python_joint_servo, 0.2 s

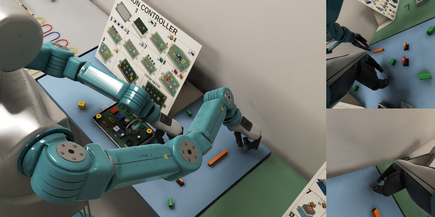R joints 61 15 -61 46 15 -81 96, 624 -286 834, 1 -2 -100, 45 -89 2, 4, tips 15 33 125, 16 61 125, 6 44 74. L joints 53 3 -80 80 28 -54 33, 443 -124 830, 2 -2 -100, -68 74 -3, 15, tips 16 -26 124, 15 -68 125, 6 -43 74. Torso joints 351. Base. Camera -57 -648 1917, 42 47 -78, 76 -65 1
right.servo_j([1.070, 0.255, -1.071, 0.796, 0.262, -1.417, 1.674])
right.gripper.move(0.004)
right.move_thumb(0.015, 0.033, 0.125)
right.move_index(0.016, 0.061, 0.125)
right.move_middle(0.006, 0.044, 0.074)
left.servo_j([0.928, 0.054, -1.401, 1.392, 0.481, -0.944, 0.574])
left.gripper.move(0.015)
left.move_thumb(0.016, -0.026, 0.124)
left.move_index(0.015, -0.068, 0.125)
left.move_middle(0.006, -0.043, 0.074)
torso.move(0.351)
base.move(0.000, 0.000, 0.000)

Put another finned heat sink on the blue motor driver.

right.servo_j([1.070, 0.256, -1.070, 0.798, 0.262, -1.419, 1.674])
right.gripper.move(0.017)
right.move_thumb(0.015, 0.024, 0.124)
right.move_index(0.015, 0.069, 0.126)
left.servo_j([0.937, 0.056, -1.423, 1.366, 0.510, -0.913, 0.555])
left.gripper.move(0.009)
left.move_thumb(0.016, -0.030, 0.124)
left.move_index(0.015, -0.063, 0.125)
left.move_middle(0.006, -0.044, 0.073)
